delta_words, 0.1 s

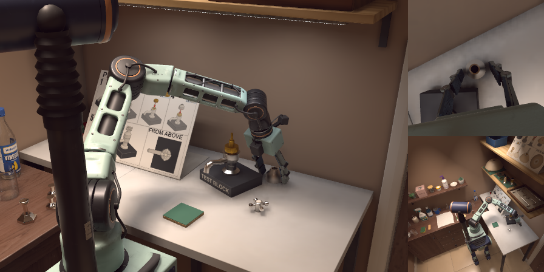R 217 663 1259, 28 91 32, 75 0 -66, 73. Base. Camera 689, 0 39 92, 100 0 0

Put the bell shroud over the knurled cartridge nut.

R right 0 close 37 B500500500
